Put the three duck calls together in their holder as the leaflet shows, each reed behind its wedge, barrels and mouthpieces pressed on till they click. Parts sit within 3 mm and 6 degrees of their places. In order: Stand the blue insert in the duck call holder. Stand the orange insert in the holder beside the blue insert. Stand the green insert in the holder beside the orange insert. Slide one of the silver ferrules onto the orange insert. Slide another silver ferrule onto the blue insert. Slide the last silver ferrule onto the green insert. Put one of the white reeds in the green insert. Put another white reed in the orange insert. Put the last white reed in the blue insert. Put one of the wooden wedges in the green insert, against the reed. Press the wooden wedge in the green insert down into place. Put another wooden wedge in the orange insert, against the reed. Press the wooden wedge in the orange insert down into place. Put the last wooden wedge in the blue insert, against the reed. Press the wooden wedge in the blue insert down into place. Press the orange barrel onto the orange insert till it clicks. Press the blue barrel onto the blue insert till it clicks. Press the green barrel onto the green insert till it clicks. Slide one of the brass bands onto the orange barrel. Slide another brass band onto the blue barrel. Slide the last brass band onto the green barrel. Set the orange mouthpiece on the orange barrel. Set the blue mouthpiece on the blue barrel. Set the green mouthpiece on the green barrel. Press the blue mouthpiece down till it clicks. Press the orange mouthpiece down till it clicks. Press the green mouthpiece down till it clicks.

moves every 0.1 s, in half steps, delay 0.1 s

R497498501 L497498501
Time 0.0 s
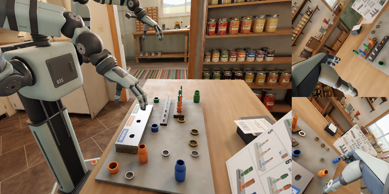C527 R482563358500600501593500464081t513490603i518589604m503590605r489590602e399488343 L504531482501600500407501536081t513510603i518411604m503411605r489410602e427474461

B504497504
B515490514
B528481527
B538475536
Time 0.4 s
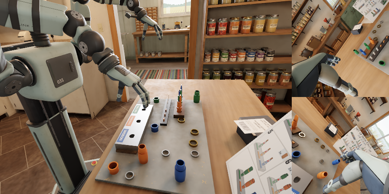C527 R485562359501600500594500467081t513490603i518589604m503590605r489590602e402488341 L504531483501600499406501533081t513510603i518411604m503411605r489410602e428474459

B542473539
B540475536
B529481527
B514491514
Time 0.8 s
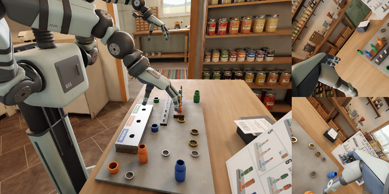C527 R507564353499600501597501477081t513490603i518589604m503590605r489590602e424488330 L513531479500600500403500523081t513510603i518411604m503411605r489410602e437474450

hold
R486490512
hold
hold
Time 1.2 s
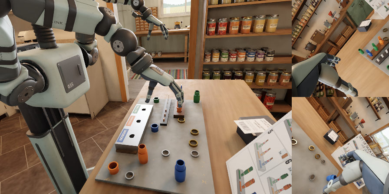C527 R508562356500600501598500478081t513490603i518589604m503590605r489590602e428487328 L512531481501600500402501522081t513510603i518411604m503411605r489410602e438474448

hold
hold
hold
hold
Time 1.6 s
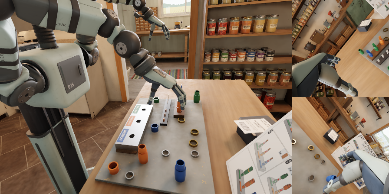C527 R509564355499600501598501478081t513490603i518589604m503590605r489590602e429488328 L513531480500600500402500522081t513510603i518411604m503411605r489410602e439474448

hold
hold
hold
Lr500504501
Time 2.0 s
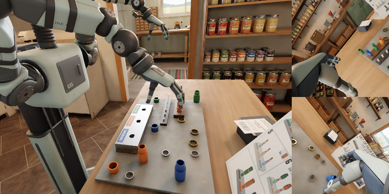C527 R508563355500600501598500478081t513490603i518589604m503590605r489590602e429488328 L512531481501600500402501522081t513510603i518411604m503411605r489410602e439474448

Li501500500m501500500r500524499
Li502500500r501551481
Lm502500500r502550460
Lr504529456
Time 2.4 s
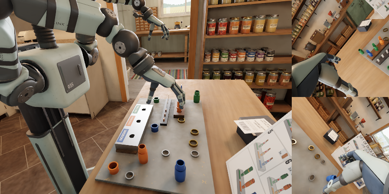C527 R509563355500600501598500478081t513490603i518589604m503590605r489590602e429488328 L513531481501600500402501522081t513510603i519411604m504411605r488450594e439474448

hold
Lr500499490
Lr500500497
R491494495500498500500 L501496494t500497501i500505501m500503500
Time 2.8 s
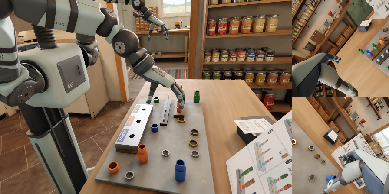C527 R509563355500600501598500478081t513490603i518589604m503590605r489590602e429488328 L513531481501600500402501522081t513511603i520411604m505411605r492466557e439474448

R479486485500494500500 L515486476t500494501i500509501m500506500r500500499
R468482471500486500500 L528480454500504500500t500491501i500511501m500509500
R462484463500474500500 L544482428500512500500t500490500i500511500m500510500
R460490462500466500500 L555490414500520500500t500490500i500510500m500511500
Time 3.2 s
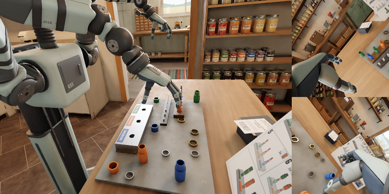C527 R504561351500600501599500485081t513490603i518589604m503590605r489590602e424487324 L517528474500600500403500524071t513503605i520422606m505418605r492466556e439475447

R462496466502464501500 L558502411500524500500t500489500i500511500m500511500
R465498469502464501500 L558520416500526500500t500489500i500511500m500511500
R465498472500464500500 L552546426498528499500t500488500i500511500m500511500
R466498475500464500500 L541568441498530499500t500489500i500505500m500511500
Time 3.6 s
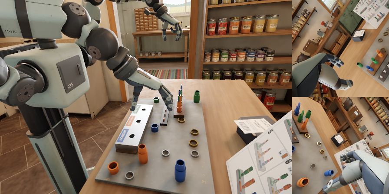C527 R497560344500600501599500511081t513490603i518589604m503590605r489590602e413492312 L529530456500600500409500541044t513490605i520435606m505432605r492466556e446478446

R466498475500462500500 L529586457498532499500t500497500i500504500m500505500
R467498473500462500500 L521598469498532499500t500497500m500504500
R467500473500464500500 L513602478498530499500i500502500
R467500473500464500500 L509604485498528499500t501484497i499508498m500508498r500500498e558548498
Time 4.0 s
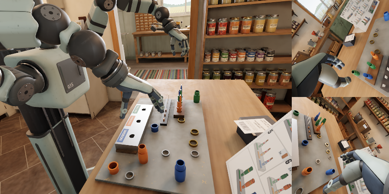C527 R490560338500600501593499537081t513490603i518589604m503590605r489590602e405498303 L536549447500600500420500560031t513483605i520441606m505440605r492466556e457484446

R465500472500464500500e478532475 L506606490500526500500t500499500i501500500m500501500r499500500
R463502468499464502500e481536474 L503602495500522500500t500501500i501498500
R460506466499466502500e482540475 L501588498501514498500r500500501
R460512469500470500500e484540476 L497574501
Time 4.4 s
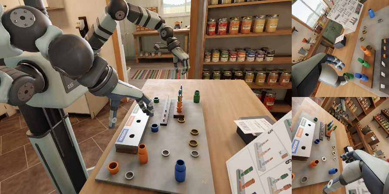C527 R483560331500600501580500560081t513490603i518589604m503590605r489590602e399505298 L538571444500600500432500573025t513479604i520442605m505442605r491466555e468494445

R468518476500484500500e489538479 L496554500500502500500
R478518482e495530485 L497536501
R488510493
hold
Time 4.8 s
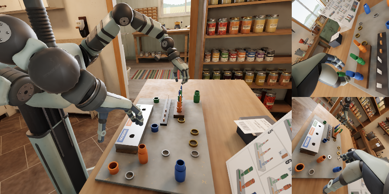C527 R478564326500600501574499567081t513490603i518589604m503590605r489590602e395513293 L538581444500600500433500574027t513480604i520441605m505441605r492466555e473500445

L498498503
hold
hold
hold
hold
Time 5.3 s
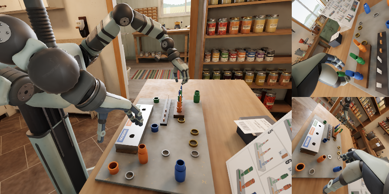C527 R478564326499600501574500567081t513490603i518589604m503590605r489590602e395513293 L538581444500600500433500574027t513480604i520441605m505441605r492466555e473500445

R496498502 L498496503
hold
hold
R498498503
L497502501
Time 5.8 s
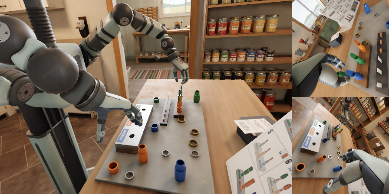C527 R477564326499600501574500567081t513490603i518589604m503590605r489590602e395514293 L538581444500600500433500574027t513480604i520441605m505441605r492466555e473500445

L499518502
L502536501499500497500
L502552501
L500558500
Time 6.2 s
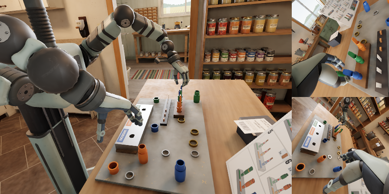C527 R477564326499600501574500567081t513490603i518589604m503590605r489590602e395513293 L538584444501600500433501574027t513480604i520441605m505441605r492466555e474501445

L499552502
L498538503
L496520502
hold
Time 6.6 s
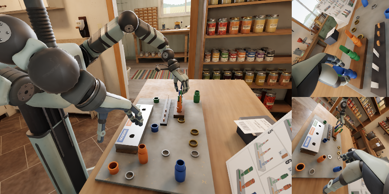C527 R478564326499600501574500567081t513490603i518589604m503590605r489590602e395513293 L538596444501600500433501574027t513480604i520441605m505441605r492466555e477507445

hold
L499498502
Lt500499500i500501500m500501500
Lt500496500i500504500m500505500
Lt500492500i500508500
Lt500496500i500505500m500505500
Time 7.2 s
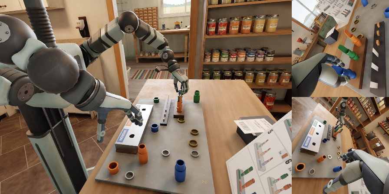C527 R478564326499600501574500567081t513490603i518589604m503590605r489590602e395514293 L538596444501600500433501574025t513479604i520442605m505443605r492466555e478508445

Lt500497500i500505500m500505500
Lt500497500i500504500m500505500
Lt500498499i499501499m500501499
Lt500493498i499502499m500501498r500500498
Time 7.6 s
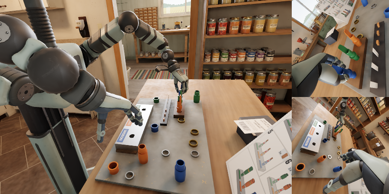C527 R478564326499600501574500567081t513490603i518589604m503590605r489590602e395513293 L538596444501600500433501574015t513475604i520448605m505448606r492466555e478508445

Lt501491497i499502499m500502498
Li499503499m500504499r500500497
Lt501493498i499504499
Lr500500498
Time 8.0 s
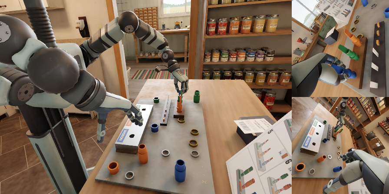C527 R478564326499600501574500567081t513490603i518589604m503590605r489590602e395513293 L538596444501600500433501574013t513473604i520448605m505447605r492466553e478508445

Lt500494499r500500498
Li500504499r500500498
L498500503e500490519
Lr500500498e497476543
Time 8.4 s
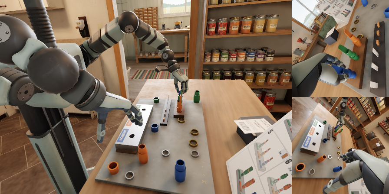C527 R478564326499600501574500567081t513490603i518589604m503590605r489590602e395513293 L538596444501600500433501574013t513474604i520449605m506448605r492466551e478508445

Le494470560
Le494474564
L499498502t500493498i499503499r500499498e494478569
Le495484570
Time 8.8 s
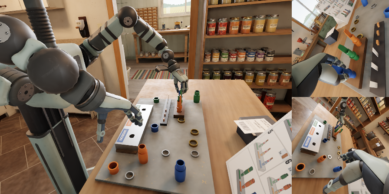C527 R477564326499600501574500567081t513490603i518589604m503590605r489590602e395514293 L538596444501600500433501574013t513474604i520449605m506448605r492466549e476502456

L499498502501502498500e494490571
L499498502e494498571
L499498502500500500500t501493498r500499499e495504570
Le496510568
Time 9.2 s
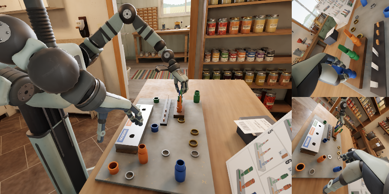C527 R478564326499600501574500567081t513490603i518589604m503590605r489590602e395514293 L538596444502600500434501575013t513474604i520449605m506448605r492465547e475499470

Le497518566
Le497524566
Le498528562
Le498534557
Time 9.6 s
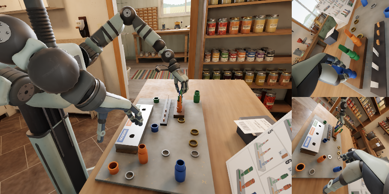C527 R478564327499600501574500567081t513490603i518589604m503590605r489590602e395514293 L538596444501600500433501574013t513474604i520449605m506448605r492464547e474502485

Le498538553
L497498501e500542549
L499482502e497526536
L499460502
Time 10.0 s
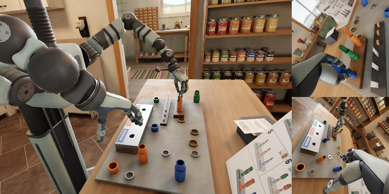C527 R478564327499600501574500567081t513490603i518589604m503590605r489590602e395513293 L538596444501600500433501574013t513474604i520449605m506448605r492464547e473509497

L495430497
L489406491
L479396480
L469400467
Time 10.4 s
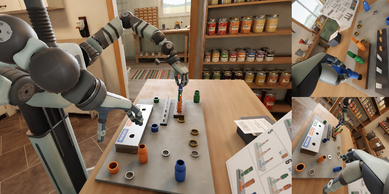C527 R478564327499600501574500567081t513490603i518589604m503590605r489590602e395513293 L538586444501600500433501574013t513474604i520449605m506448605r492464547e469505499

L454420449
L438446429
L429474420e489474472
L428490414e497478466
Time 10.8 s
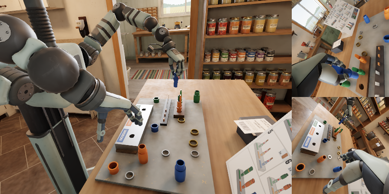C527 R477564327499600501574500567081t513490603i518589604m503590605r489590602e395513293 L530568435501600500433501574013t513474604i520449605m506448605r492464546e463495496

L425498412e500476458
L422498413e501474449
L424500414500502500500
L422502413
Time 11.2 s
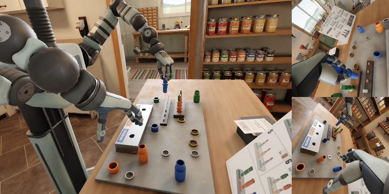C527 R478564327499600501574500567081t513490603i518589604m503590605r489590602e395513293 L513566415501600500433501574013t513474604i520449605m506448605r492464546e462490488

L424506414t500493498i500502500m499504498
L425508415
L425514415
L424520417e502498415
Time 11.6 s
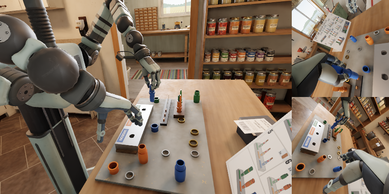C527 R478564326499600501574500567081t513490603i518589604m503590605r489590602e395513293 L498567396502600500434501575013t513474604i520448606m505448605r492464546e460484473

L427532420t500492498i500504499m500505498e507508411
L433544425
L446556439
L459564456
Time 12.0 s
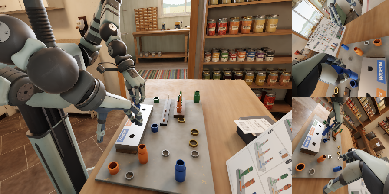C527 R478564326499600501574500567081t513490603i518589604m503590605r489590602e395513293 L483573379501600501434501575013t513473604i521449605m505448605r492464546e460485454

L475560476
L488550493
L495530501
L496512502
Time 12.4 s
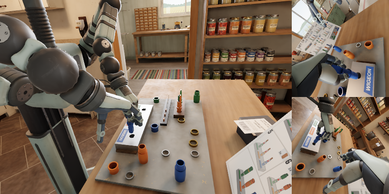C527 R477564326499600501574500567081t513490603i518589604m503590605r489590602e395513293 L477585372501600501434501575012t513473604i521449605m505448605r492464546e462490441

hold
L499498502
hold
L501500503497500501500
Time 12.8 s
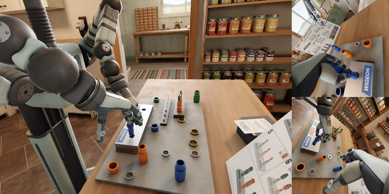C527 R477564326499600501574500567081t513490603i518589604m503590605r489590602e395513293 L477588372502600500434501575012t513473604i521449605m505448605r492464546e462491440

L502502501493502500500
L502502501493502500500
L499504502
L499504502
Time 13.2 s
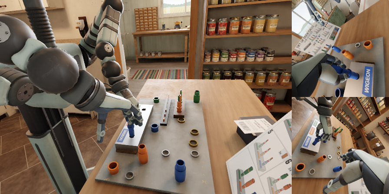C527 R478564326499600501574500567081t513490603i518589604m503590605r489590602e395513293 L478588372501600497434503575012t513473604i521449605m505448605r492464546e464492441

L497506501
L499508502
L498512503
L498514503
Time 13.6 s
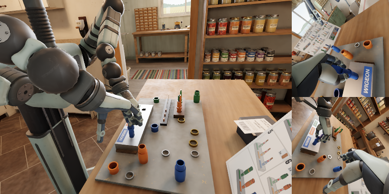C527 R477564326499600501574500567081t513490603i518589604m503590605r489590602e395513293 L478590371501600497434503575012t513473604i521449605m505448605r492464546e464493440

L498516503
L499512502
L499506502
L499502502
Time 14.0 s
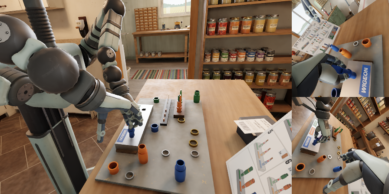C527 R478564326499600501574500567081t513490603i518589604m503590605r489590602e395513293 L478593371501600497434503575012t513473604i521449605m505448605r492464546e465494439

hold
hold
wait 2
L498500503
hold
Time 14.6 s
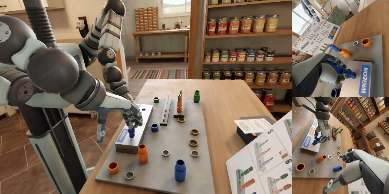C527 R478564326499600501574500567081t513490603i518589604m503590605r489590602e395513293 L478593371501600497434503575012t513473604i521449605m505448605r492464546e466495438

hold
Lt500493498i499503499
Lt500497499i499502499m500502499
Lt500501500i500499500m500499500
hold
Lm500499500
Lt500501500i500499500m500499500
Lt500502500i500498500m500498500
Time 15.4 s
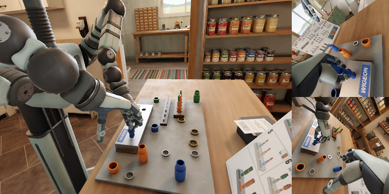C527 R478564326499600501574500567081t513490603i518589604m503590605r489590602e395513293 L478593372501600497434503575015t513475604i521448605m505446605r492464546e466495438

Lt500506500i500494500m500495500r500500501
Li500493500r500501504
Lt500503500i499495500r500502505
Lr500502506
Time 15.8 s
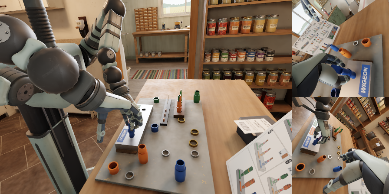C527 R478564326499600501574500567081t513490603i518589604m503590605r489590602e395513293 L478594372501600497434503575026t512480604i521442605m505442605r492465549e466495438

L498498503r500501505
hold
L498484503m501500500r500500502
L499464502
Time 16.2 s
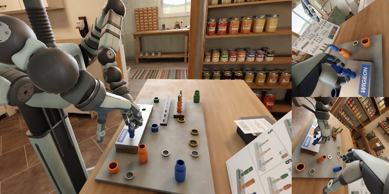C527 R478564326499600501574500567081t513490603i518589604m503590605r489590602e395513293 L478593372501600497434503575027t512480604i520441605m505441605r492466555e466495439

L501438503500504500500
L500414504500508500500
L506400509500514500500
L516396517501518498500e485470575
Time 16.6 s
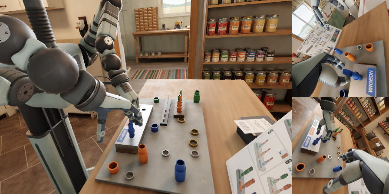C527 R478564326499600501574500567081t513490603i518589604m503590605r489590602e395513293 L478579372501600497437503578027t512480604i520441605m506441605r492466555e462488445

L535414531501520498500
L557438549502522501500
L575464562502524501500
L581486568500526500500
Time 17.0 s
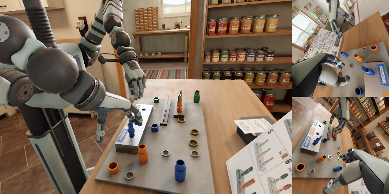C527 R477564326499600501574500567081t513490603i518589604m503590605r489590602e395513293 L487563379501600498450502586027t512480604i520441605m506441605r492466555e461484462

L584496570501526498500
L582500569501526498500
L581500568501526498500
L582500569503524499500
